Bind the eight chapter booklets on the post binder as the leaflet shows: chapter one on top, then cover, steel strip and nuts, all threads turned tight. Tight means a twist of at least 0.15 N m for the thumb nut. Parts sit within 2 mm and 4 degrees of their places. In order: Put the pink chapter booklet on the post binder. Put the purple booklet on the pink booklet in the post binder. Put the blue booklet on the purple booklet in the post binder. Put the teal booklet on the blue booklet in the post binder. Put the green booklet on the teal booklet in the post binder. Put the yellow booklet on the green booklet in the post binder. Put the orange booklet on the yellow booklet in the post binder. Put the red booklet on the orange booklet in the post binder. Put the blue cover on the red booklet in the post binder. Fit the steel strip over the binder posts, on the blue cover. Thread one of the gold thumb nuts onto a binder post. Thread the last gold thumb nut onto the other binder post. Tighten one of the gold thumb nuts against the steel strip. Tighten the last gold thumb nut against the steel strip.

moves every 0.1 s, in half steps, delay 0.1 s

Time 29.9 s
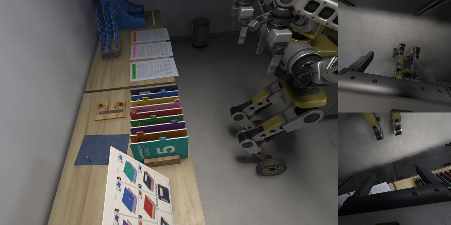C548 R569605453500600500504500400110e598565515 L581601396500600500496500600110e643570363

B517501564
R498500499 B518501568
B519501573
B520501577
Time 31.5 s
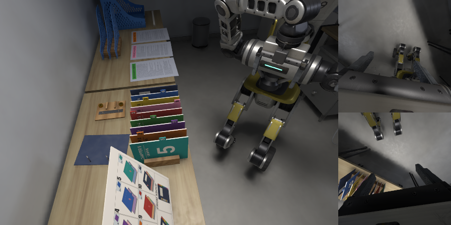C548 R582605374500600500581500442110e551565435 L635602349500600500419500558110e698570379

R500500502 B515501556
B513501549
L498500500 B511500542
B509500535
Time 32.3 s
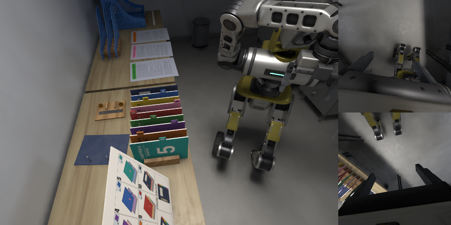C548 R597605359500600500593500463110e551565413 L654602346500600500407500537110e708570389

B503500495
B508500485
B514500474
R498500500 B520499465
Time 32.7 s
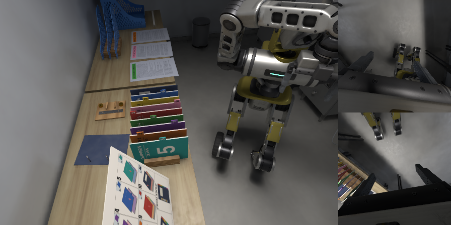C548 R594605357500600500592500461110e549565412 L650601344500600500408500539110e704570383

R498500500 L498500500 B525499456
B529499448
B532498441
B536498435
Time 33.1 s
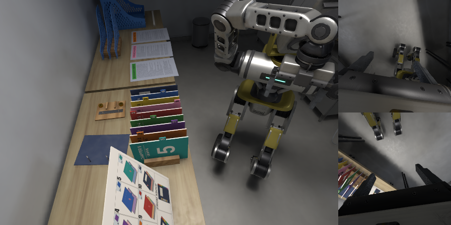C548 R577605352500600500586500448110e540565413 L632602330500600500414500552110e689570360

B539497429
R498500500 L498500498 B542497424
B543497421
B544497420
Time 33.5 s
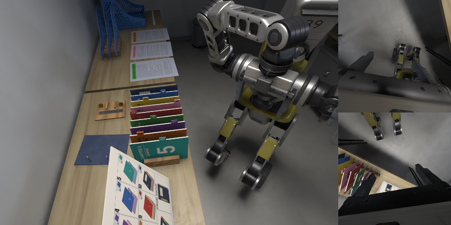C548 R551605348500600500572500431110e527565416 L599601315500600500428500569110e660569330

B544497419
B544496420
B542496422
B541497425
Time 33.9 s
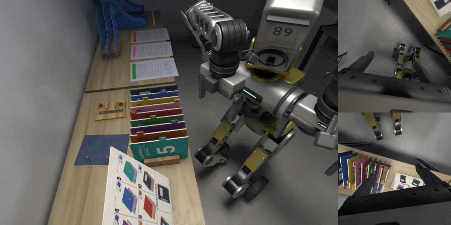C548 R521605350500600500554500416110e514565422 L560602306500600500446500584110e624569307

B538498430
B535498436
B532498442
B528499449
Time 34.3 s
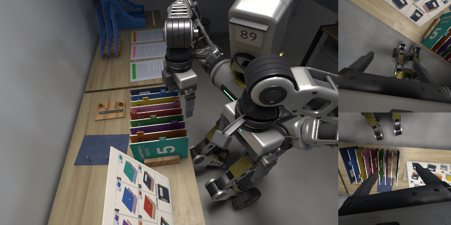C548 R497605358500600500535500406110e506565429 L526602307500600500465500594110e590569295

B523499458
L503500500 B517499467
R503500500 L503500500 B512500477
B507500487
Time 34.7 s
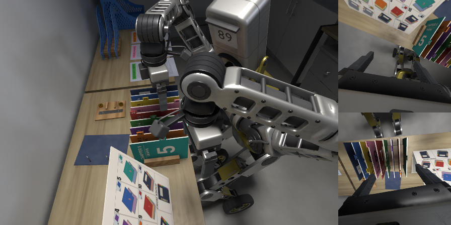C548 R484605365500600500524500403110e502565433 L507602311500600500476500597110e572570291

R503500497 L503500497
hold
hold
hold
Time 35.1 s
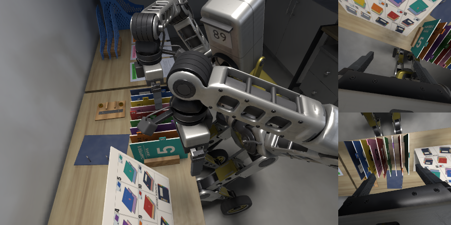C548 R483605365500600500522500403110e501565434 L505601311500600500478500597110e571570291

hold
hold
hold
E486503
E459510
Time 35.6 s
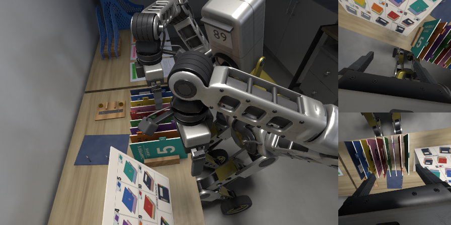C548 R483605365500600500522500403110e501565434 L505602311500600500478500597110e570570291

E425519
E396527
E380531
E382530
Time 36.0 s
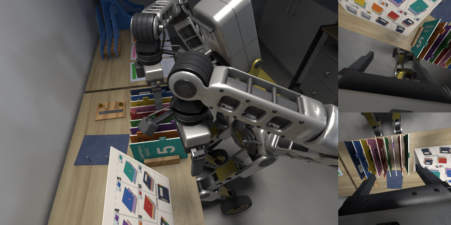C548 R483605365500600500522500403110e501565434 L505602311500600500478500597110e570570291

E401525
E435516
hold
hold
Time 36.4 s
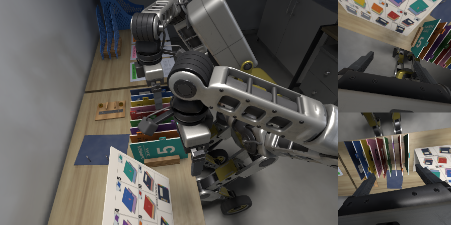C548 R483605365500600500522500403110e501565434 L505602311500600500478500597110e570570291

hold
hold
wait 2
R500504504500518500496 L488496501502496504500
R498508508500540500491 L476492503506490508500e486504493
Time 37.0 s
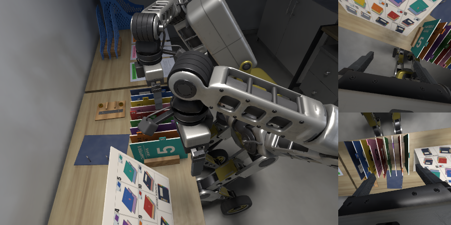C548 R483605365500600500521500402110e502565434 L505601311499600500477500597110e570570291

R497510512500562500500 L464490506511482511500e479510485
R497512514500578500493 L456490506515478513500e477512485
R497514518500584500500e515490517 L446486509517478515500e478504493
R497514522500586500491e503496522 L440486509517478515500e476500499
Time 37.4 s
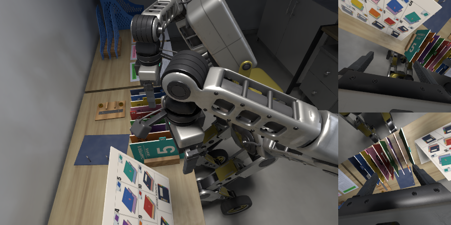C548 R482608368500600500472500404094e505563436 L497599312490599508465489593110e565571289

R495518524500588500500e493500526 L438486509517476513500e470504494
R495520524500588500491e493502528 L438486507519476513500e468508492
R495522524500588500500e489504529 L436488507519478513500e470504498
R495522528500588500490e488506531 L436488509519478513500e470506498
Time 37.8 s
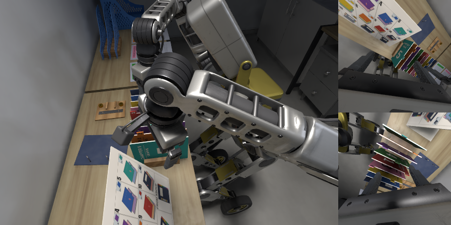C548 R481612373500600500420500440076e504563442 L483596314478596519451473583110e559572288

R495522528500586500500e486508531 L436490509521478513500e468510494
R495522526500586500491e486508531 L436492507521478513500e465516490
R495522526500588500500e491506528 L436492507521480511500e468512492
R495522528500588500490e493504528 L436494509523480511500
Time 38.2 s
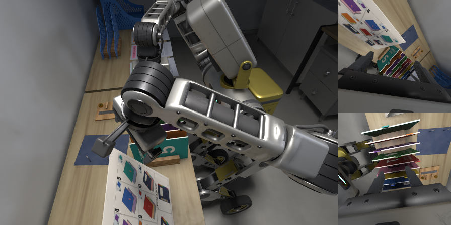C548 R481617379500600500400500501057e501564449 L469594316466590528442457569110e551574287

R495522528500588500500e491508528 L436496509523480511500
R495524528500588500491e489510529 L436500509522480509500
R495524526500588500500e493508526 L436502507524480509500
R495524526500588500492e495508524 L436502507526482509500
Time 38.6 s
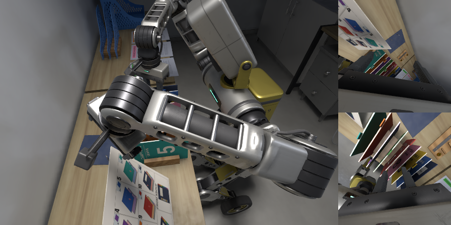C548 R480622385500600500421500562038e500566455 L455593318456582537436442551110e545576287

R495524524500586500500e493510522 L438504507526482509500
R497526522500584500496e495508520 L438508509524482507500
R499526518500570500500e495506514 L438512509524484507500
R497526512500550500500e489510513 L440514507526484507500
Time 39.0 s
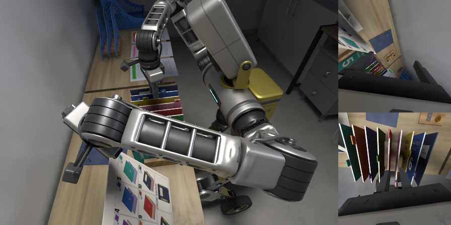C548 R479628391499600500477500597026e499568460 L440595320445570546434430528110e539579287

R496524508500526498500e486512509 L444516505528484507500
R498522506e490508505 L448518505528486505500
R500518504500502500500e494504502 L456516504528486505500
R500516502502500500497 L464514504528486505500
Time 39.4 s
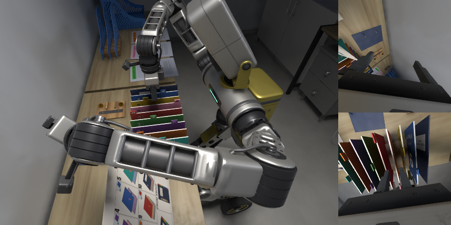C548 R478632392500600500489500599026e496569462 L430598321438559552435425508110e533583285

R500512500 L472512503522490505500
R500510500 L480510503516494503500
L490506503508496502500
hold
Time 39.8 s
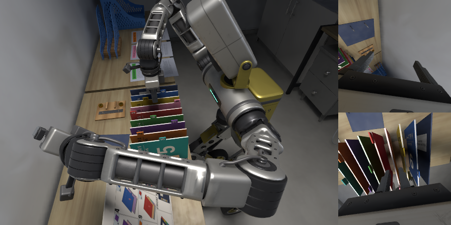C548 R478635392500600501489500599023e496570461 L425601322433549556437423491110e532587283

hold
R500500500
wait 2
R500516500
R500534500
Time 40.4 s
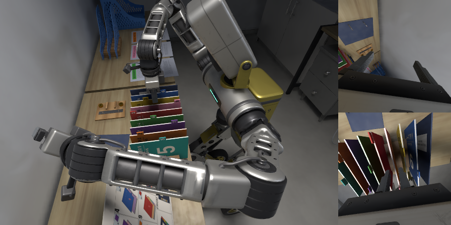C548 R478635392500600500489500599023e495570461 L425601322433549556437423491110e532587283

R502546500498500500500
R502550502
R500544502
R500532500500500502500
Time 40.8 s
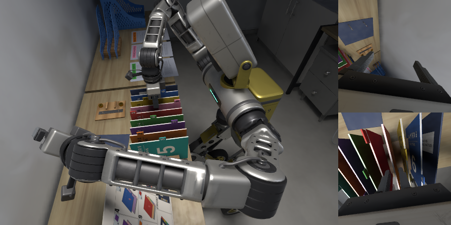C548 R478646392500600500489500599023e493572461 L425601322433549556437423491110e532587283

R500516500
R500504500
hold
R500500500500500500477
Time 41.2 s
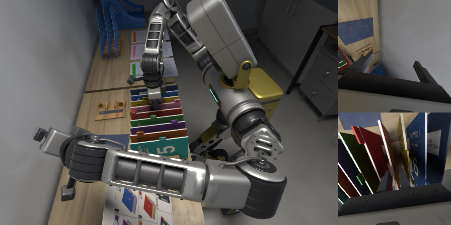C548 R479648392499600500489500599023e492572460 L425601322433549556437423491110e532587283

hold
hold
hold
R500496500
R500474500
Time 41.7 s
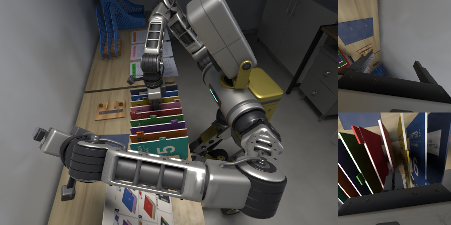C548 R479648392499600500489500599003e492572460 L425601322433549556437423491110e532587283

R500448500
R500422500
R500404500e528482505
R500394498e530480500
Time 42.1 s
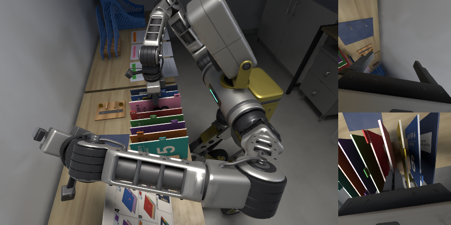C548 R478632392499600500489500599003e496570462 L424601322433549556437423491110e532587283

R498394498e526482495
R492396496494500500500e518486495
R482402495488502499500e512492499
R466424492476502497500
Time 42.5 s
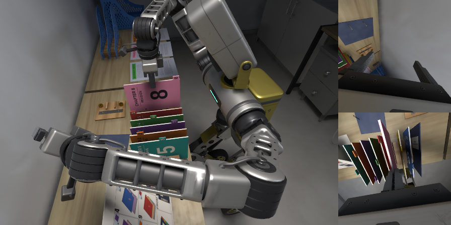C548 R477612392499600497489503599003e501567461 L425601322433549556437423491110e532587283

R451454487468502498500 L500500498
R445480485464502498500
R445494485464504500500
R445502485464504500500
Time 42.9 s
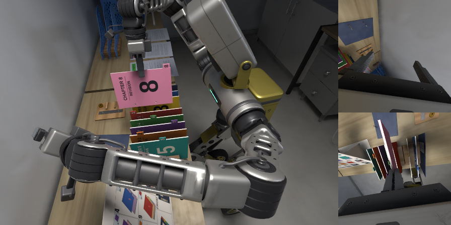C548 R466604389501595470491530595003e496572467 L425601322433549556437423491110e532587283

R445502485462504498500
R445502485462502498500
R445502485464502498500
R445506485464504498500
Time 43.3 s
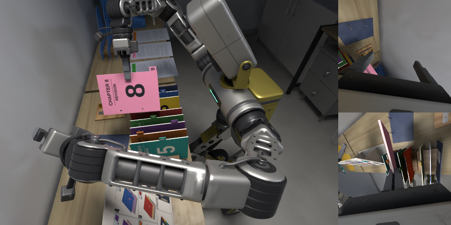C548 R455604386501585448493552585003e490580473 L425601322433549556437423491110e532587283

R445510487464504498500e479540525
R445516489464502500500e479544525
R443524487462502500500e475550523
R441534487462504498500e471558522
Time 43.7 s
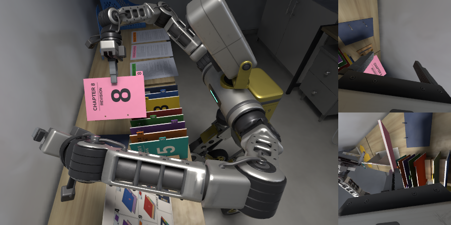C548 R443607383501568427496573568003e485590478 L425601322433549556437423491110e532587283

R441544489464504498500
R441558489464502498500
R441570489466502498500
R447580491470502498500
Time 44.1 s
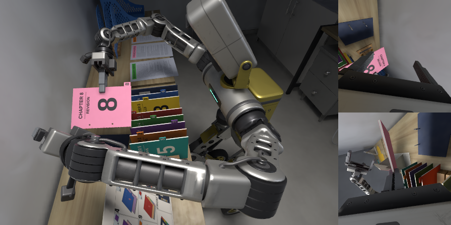C548 R430618380501546411498589546003e478606481 L425601322433549556437423491110e532587283

R456582492474502499500
R464582494478502499500
R470580494482502499500
R478578493486502501500
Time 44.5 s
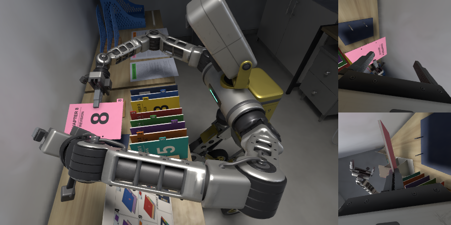C548 R421636379500529404500596529003e474622480 L425601322433549556437423491110e532587283

R484576495490502501500
R490572495492500500500
R494568494494500498500
R496560498
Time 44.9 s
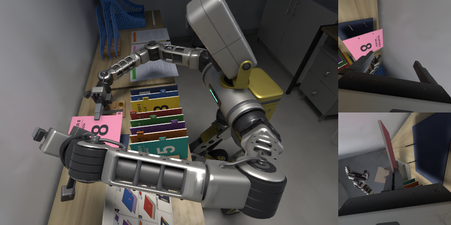C548 R418654377499522402500598522003e472634478 L425601322433549556437423491110e532587283

R500546498498500500500
R502524498
hold
R500500500
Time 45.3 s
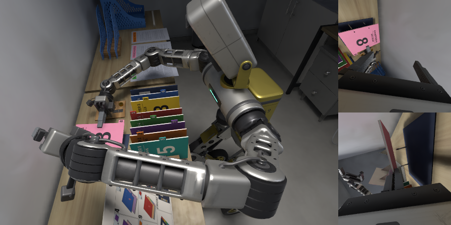C548 R418660377499521402500598521003e472638477 L425601322433549556437423491110e532587283

hold
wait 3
R500502504
R502504506498502500500
R502510506e502500506
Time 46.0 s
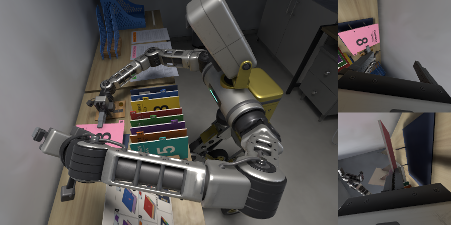C548 R418661378498521402500598521003e473638478 L425601322433549556437423491110e532587283

R500516502
R500518500
R502520498
R500524500
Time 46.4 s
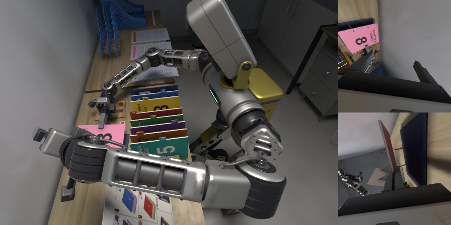C548 R418664378498520402500598520003e473640478 L425601321433549556437423491110e532587283

R500526500500500500520
R500518500
hold
hold
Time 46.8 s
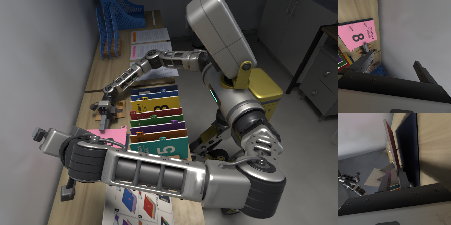C548 R418668378498520402500598520023e473642477 L425601322433549556437423491110e532587283

R500498500500500500523
hold
R500500502
hold
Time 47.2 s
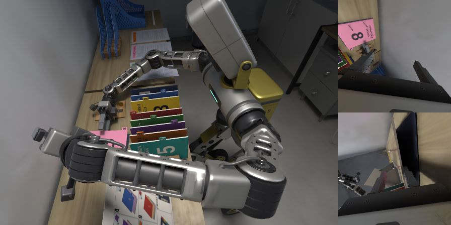C548 R418668378498520402500598520047e473642477 L425601322433549556437423491110e532587283

R500500502500500500523
hold
hold
hold
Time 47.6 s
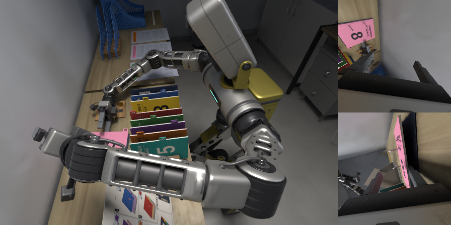C548 R418668378498520402500598520070e473642477 L425601322433549556437423491110e532587283

R498500506
R499500528
R501494548502500500496
R509468548506498500500
R516440535512498501489
